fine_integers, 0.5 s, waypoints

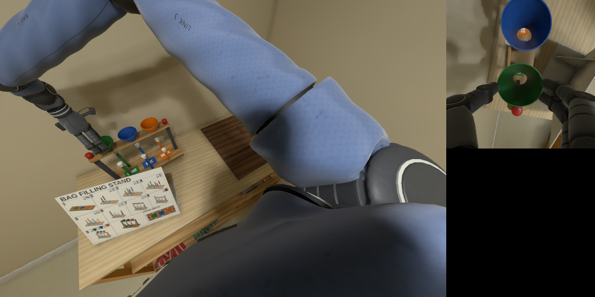R 793 223 330, -1 -6 -100, -99 -15 2, 81, tips 0 -54 176, 15 51 178, -15 48 178. Base. Head -31 53. Camera 122 -40 867, 51 -31 -80, -52 -85 0
79286,22253,32969,23453,-20089,560,8073,0,-5395,17624,1517,5091,17791,-1517,4765,17818,0,0,0,-5484,9227

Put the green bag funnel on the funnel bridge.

79286,22253,32169,23534,-20173,576,6579,0,-4706,17633,1517,4500,17820,-1517,4426,17794,0,0,-2,-5489,9227
